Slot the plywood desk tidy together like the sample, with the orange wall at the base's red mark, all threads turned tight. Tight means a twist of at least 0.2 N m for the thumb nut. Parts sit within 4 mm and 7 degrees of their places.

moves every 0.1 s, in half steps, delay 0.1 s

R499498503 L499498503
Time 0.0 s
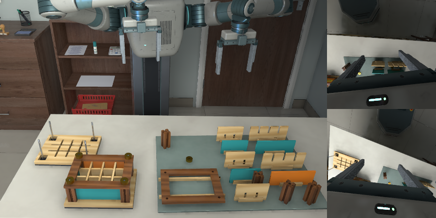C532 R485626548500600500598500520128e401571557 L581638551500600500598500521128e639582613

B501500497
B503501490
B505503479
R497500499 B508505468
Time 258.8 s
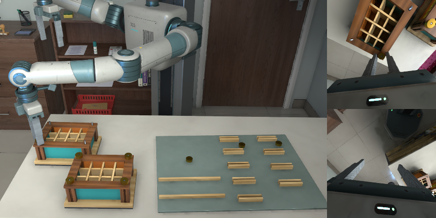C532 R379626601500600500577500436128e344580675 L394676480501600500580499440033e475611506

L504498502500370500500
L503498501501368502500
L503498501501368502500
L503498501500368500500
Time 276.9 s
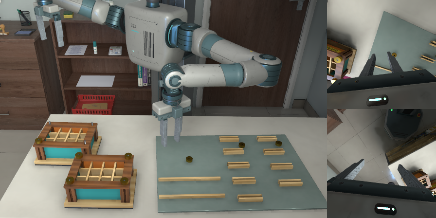C532 R379626600500600500577500436128e344580675 L523680479500600499581500559044e603613508

L578534501500476500500
L548522501500486500500
L522510501
hold
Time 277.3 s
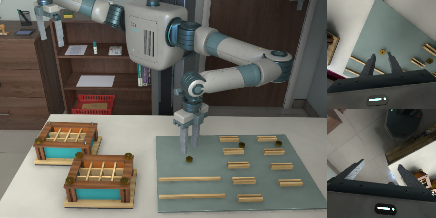C532 R379626600500600500577500436128e344580675 L533685479500600499574501568044e611614515

hold
hold
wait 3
L498496504
hold
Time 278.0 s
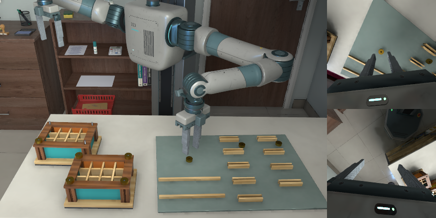C532 R379626600500600500577500436128e344580675 L533685479500600499573500568044e611614515

hold
hold
L498514501502502499500
L498530501
L498546501
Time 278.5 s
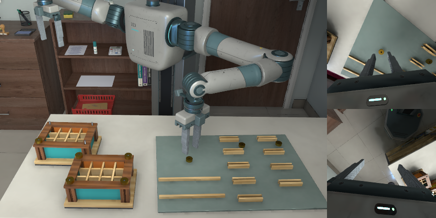C532 R379626600500600500577500436128e344580675 L533687480500600500574500567044e610614514

L500550500500502500500
L501548502
L501540502
L501524502
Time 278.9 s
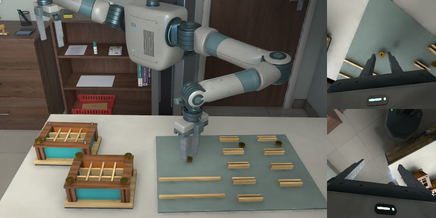C532 R379626600500600500577500436128e344580675 L533695479501600501574499567044e610616513

hold
hold
L499498503500500500460
L499498503500500500460
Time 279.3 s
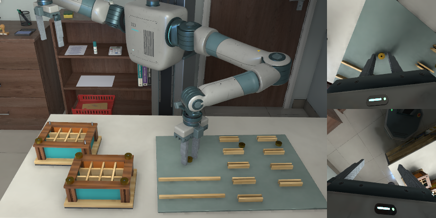C532 R379626600500600500577500436128e344580675 L533697479500600500575499567027e610616513

L499498503500500500473
hold
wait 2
L499472503
L491446505
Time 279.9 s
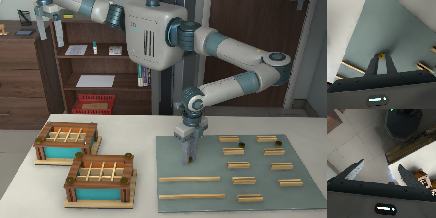C532 R379626600500600500577500436128e344580675 L533697479500600501575499567025e610616513

L464428517500498500500
L432430534499494498500
L404442547499484498500
L389456552500476500500e418492438
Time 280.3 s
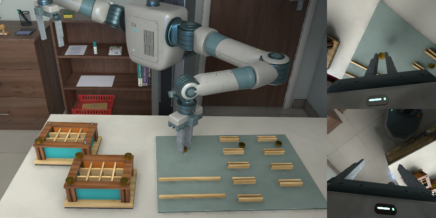C532 R379626600500600500577500436128e344580675 L523685484501600500572499570025e604615508

L383466555500466500500e407492435
L384470556501460502500e398492436
L386470555500458500500e395492442
L388470554501456502500e391488447
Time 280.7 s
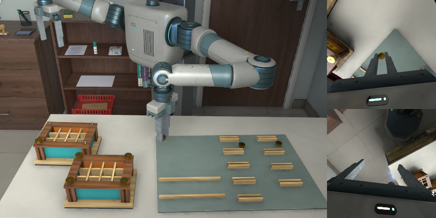C532 R379626600500600500577500436128e344580675 L500679495501600500552499586025e587613497

L390470553501456502500
L390472553501456502500
L390470553500456500500
L387470553500456500500
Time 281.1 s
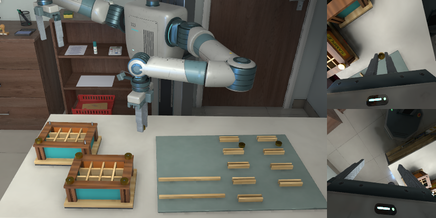C532 R379626600500600500577500436128e344580675 L480674504501600501527499596025e566611489

L385470554498460501500e368480475
L384472556499462503500e364478485
L386476555499464503500e367476492
L387480553501464502500
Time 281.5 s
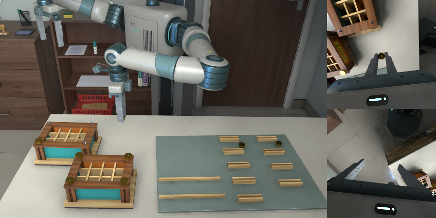C532 R379626600500600500577500436128e344580675 L462670512501600500506500600025e542607486

L386488544501464502500
L384494536500464500500
L380498522498464501500
L375498513498466501500
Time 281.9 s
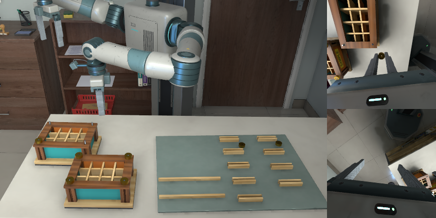C532 R379626601500600500577500436128e344580675 L438669519501600501481499598025e519605488

L372498505499464503500
L370498502499460503500
L371498499499458503500
L372500494499460503500
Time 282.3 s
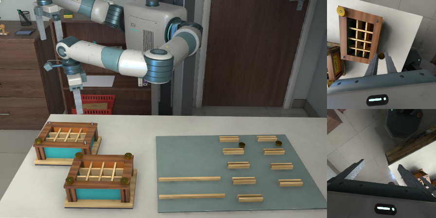C532 R379626601500600500577500436128e344580675 L415669520501600501458499591025e498605494

L379502478498462501500
L390502462497464502500
L420504453497470502500
L450502453498478504500
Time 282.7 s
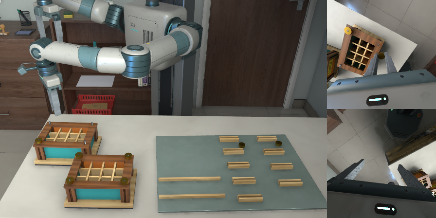C532 R378626601500600500577500436128e344580675 L397669515501600501441500581025e481605502

L479502466
hold
hold
hold
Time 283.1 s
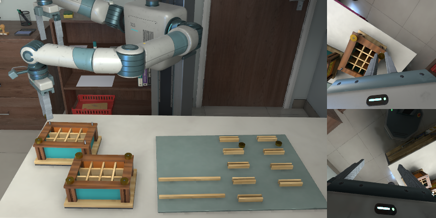C532 R379626601500600500577500436128e344580675 L394670511500600501437499578025e479606504

hold
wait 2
L506498499500498500500
hold
hold
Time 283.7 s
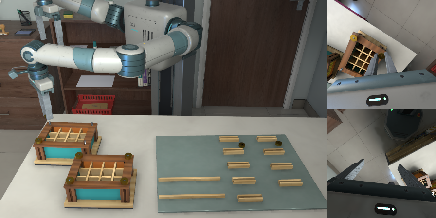C532 R379626601500600500577500436128e344580675 L394670510500600501437500578025e480606503

hold
L503504501
L504510502
L504516502
L504516500
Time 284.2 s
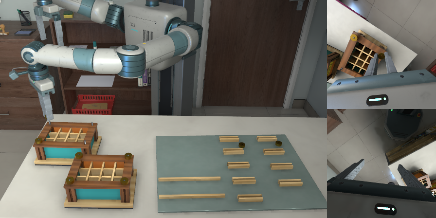C532 R379626601500600500577500436128e344580675 L395672511500600501437500577025e480607503

L504514500
L503510501
L503508501
L503506501
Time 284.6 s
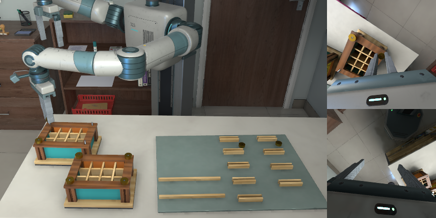C532 R379626601500600500577500436128e344580675 L395674510500600501437500577025e480608503

hold
hold
hold
hold
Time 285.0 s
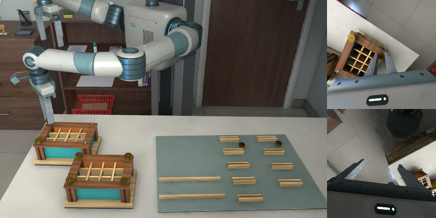C532 R379626601500600500577500436128e344580675 L395675510500600501437500577025e480609503

L503500501
L503502501498506501500
L503504501498532501500
L503504501500564500500
L503502501500584500500
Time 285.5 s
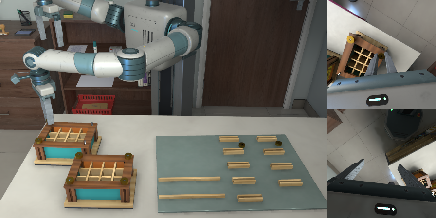C532 R379626601500600500577500436128e344580675 L395676510500600500457500590025e480609503

L503502501500592500500
L503502501501592502500
L503504501501594502500
L503504501500594500500
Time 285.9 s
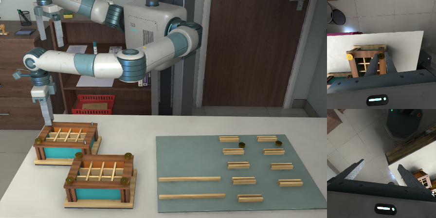C532 R379626601500600500577500436128e344580675 L395676510500600500513500599025e480610503

L504502502500594500500
L504502502500594500500
L504502502500594500500
L504502502500594500500
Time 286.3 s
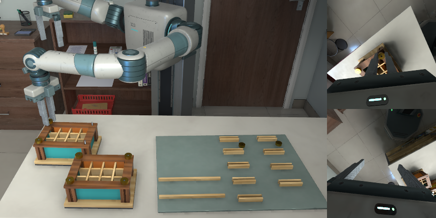C532 R379626601500600500577500436128e344580675 L395676510500600500559500581025e480610503

L504502502500594500500
L504502502500594500500
L504502502500594500500
L504502502500594500500
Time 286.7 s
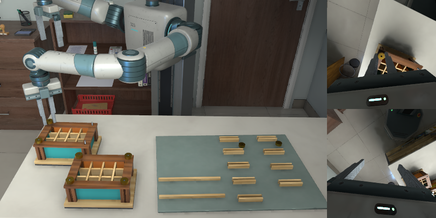C532 R379626601500600500577500436128e344580675 L395676510500600500594500535025e480610503

L504502502500594500500
L505502504500592500500
L505500504500592500500
L505500504500594500500
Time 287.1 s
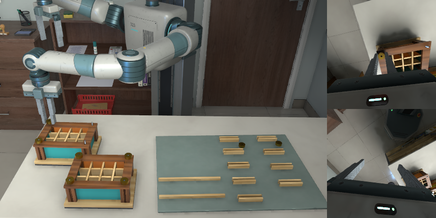C532 R379626601500600500577500436128e344580675 L395676510500600500596500472025e480611503

L505502504502594499500
L505502504502594499500
L507500503500594500500
L507502503499594498500
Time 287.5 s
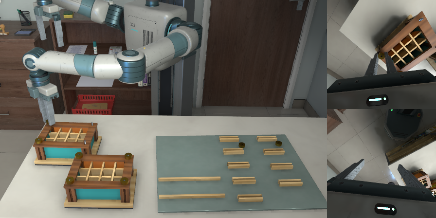C532 R379626601500600500577500436128e344580675 L394676510500600500565500424025e480611503

L507502503499594498500
L507502503501594497500
L507500503501588497500
L507500503499562498500
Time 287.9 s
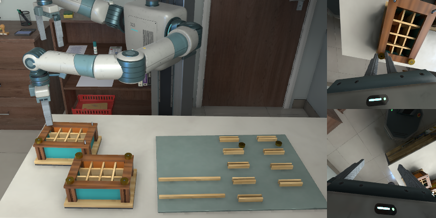C532 R379626601500600500577500436128e344580675 L394676510500600500521500402025e480611503

hold
hold
hold
hold
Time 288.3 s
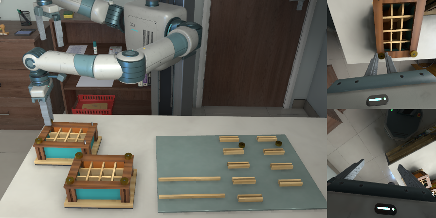C532 R379626601500600500577500436128e344580675 L394676510500600500507500400025e480611503

L503498501500500500500
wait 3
L503498501500500500510
L503498501500500500509
hold
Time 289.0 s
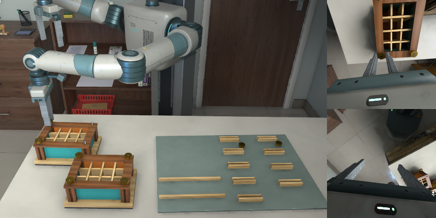C532 R379626601500600500577500436128e344580675 L394676510500600500507500400034e480611503

hold
L504498500500482500500
L505498501500440500500
L505500501500400500500
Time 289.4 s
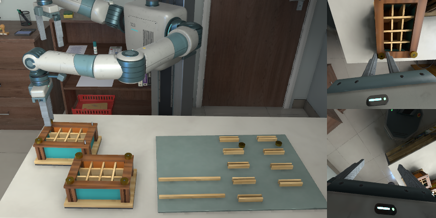C532 R379626601500600500577500436128e344580675 L395676510500600500527500404034e480611503

L505500501500376500500
L505498501500368500500
L504496500500366500500
L503496501501366502500
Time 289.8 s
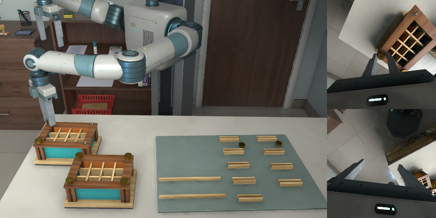C532 R379626601500600500577500436128e344580675 L395676510501600500588499453034e480611503

L503496501501366502500
L503498501501366502500
L503498501500366500500
L503498501500366500500
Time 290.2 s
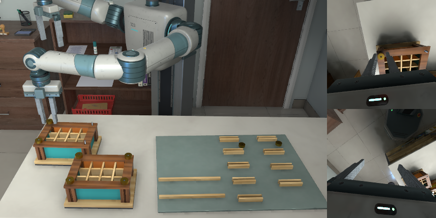C532 R379626601500600500577500436128e344580675 L395676510500600500597500523034e480611503

L503498501500366500500
L503498501501366502500
L503498501501366502500
L503498501500366500500
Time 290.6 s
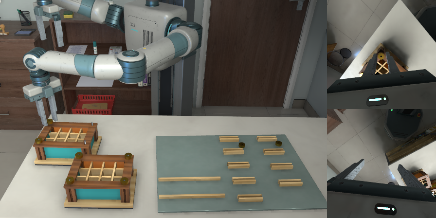C532 R379626601500600500577500436128e344580675 L395676510500600500550500587034e480611503

L503498501500366500500
L503498501500366500500
L503498501500368500500
L503498501500368500500
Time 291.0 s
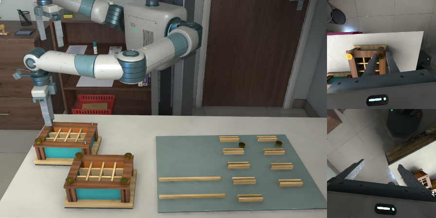C532 R379626601500600500577500436128e344580675 L395676510500600500470500595034e480611503

L503498501500366500500
L503498501500366500500
L503498501498366501500e495490503
L503498501500366500500
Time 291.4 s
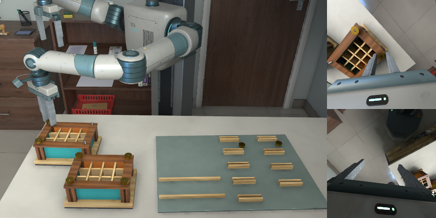C532 R379626601500600500577500436128e344580675 L395676510500600500410500543034e480611503

L503496501500366500500
L503498501500366500500
L503498501500366500500
L503498501500366500500
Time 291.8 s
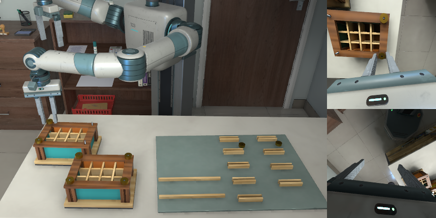C532 R379626601500600500577500436128e344580675 L395676510500600500411500454034e480609503

L503498501500366500500
L503498501500384500500
L503498501500426500500
hold
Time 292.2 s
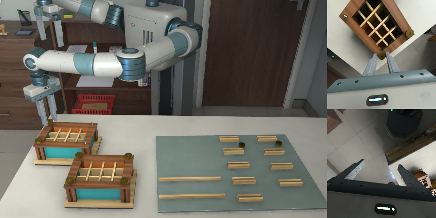C532 R379626601500600500577500436128e344580675 L395676510500600500453500412034e480609503

hold
L503498501500498500466
hold
hold
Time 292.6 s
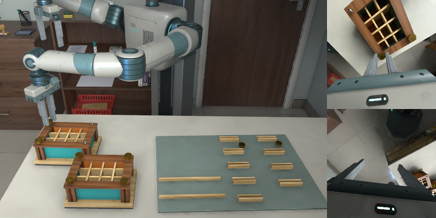C532 R379626601500600500577500436128e344580675 L395676510501600500457500410025e480609503

hold
L504498502500518500500
L504498502500560500500
L504498502500602500500
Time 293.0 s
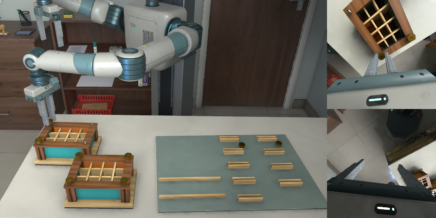C532 R379626601500600500577500436128e344580675 L395676510500600500439500420025e480609503

L504498502500626500500
L504498502500634500500
L504498502500634500500
L504498502500636500500
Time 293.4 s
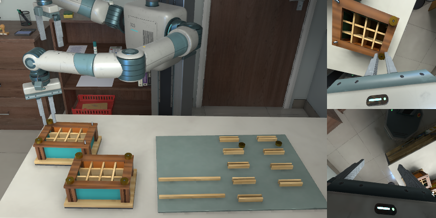C532 R379626601500600500577500436128e344580675 L395676510500600499402500478025e480609503

L505498504500636500500
L507498503500636500500
L507498503500636500500
L507498503502636499500
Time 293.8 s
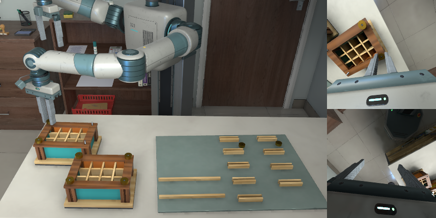C532 R378626601500600500577500436128e344580675 L394676510499600499424500565025e480610503

L507498503502636499500
L507498503502634499500
L507498503499634498500
L508498502499634498500
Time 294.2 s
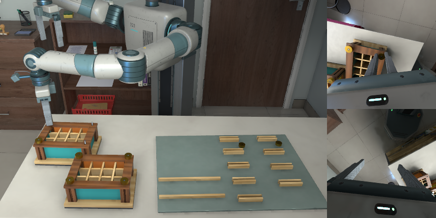C532 R379626601500600500577500436128e344580675 L394676510499600500496500600025e480610503

L508498502499636498500
L507498500501636497500
L507498500499636498500
L507498500499636498500
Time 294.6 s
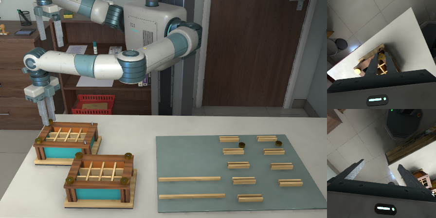C532 R379626601500600500577500436128e344580675 L394676511499600500570500571025e480611503

L507498500499636498500
L507498500499634498500
L507498500499634498500
L506498499499636498500
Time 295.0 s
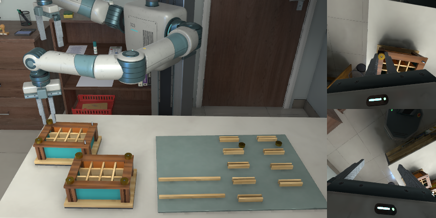C532 R379626601500600500577500436128e344580675 L395676511500600500600500507025e480611503

L506498499499636498500
L506498499500636500500
L506498499500634500500
L504498500499634498500
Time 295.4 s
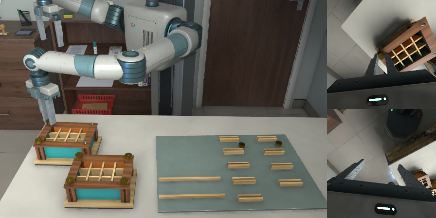C532 R379626601500600500577500436128e344580675 L395676511500600501565500424025e480611503

L504498500499634498500
L504498500500618500500
L504498500500576500500
hold
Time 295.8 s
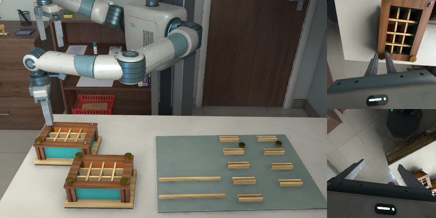C532 R379626601500600500577500436128e344580675 L395676510500600500511500401025e480612503

hold
hold
hold
L504498500500500500510
L503498501500500500509
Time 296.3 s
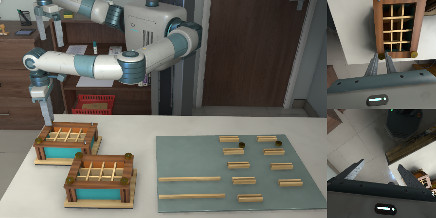C532 R379626601500600500577500436128e344580675 L395676510501600500507500400025e480612503

L503498501
hold
L503498501500482500500
L503498501500440500500
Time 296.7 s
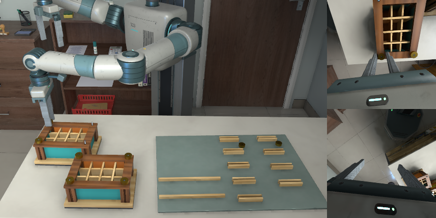C532 R379626601500600500577500436128e344580675 L395676510501600500509500400034e480612503

L503498501500400500500
L503498501498376501500
L503498501500368500500
L503498501500366500500
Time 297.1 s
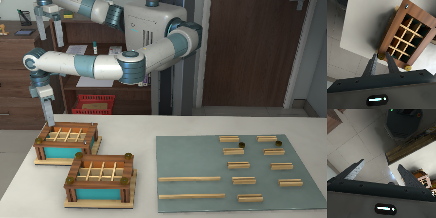C532 R379626601500600500577500436128e344580675 L395676510500600500577500436034e480612503

L503498501500366500500
L503498501500366500500
L503498501500366500500
L503496501500366500500
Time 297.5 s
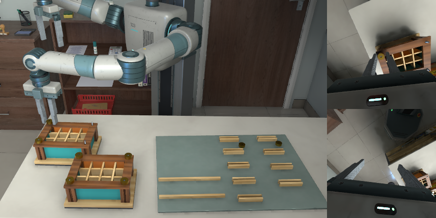C532 R379626601500600500577500436128e344580675 L395676510500600501599500513034e480612503

L503498501500366500500
L503498501500366500500
L503498501498366501500
L503498501498368501500
